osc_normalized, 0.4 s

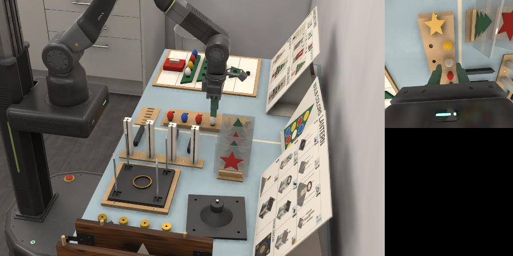R 599 -46 79, 0 0 -100, 0 -100 0, 36. Base. Camera 760 -1529 1041, -13 81 -57, 98 17 2

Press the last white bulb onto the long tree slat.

[-0.020, 0.003, -0.149, 0.000, 0.002, -0.014, 0.35, 0.000, 0.000, 0.000]
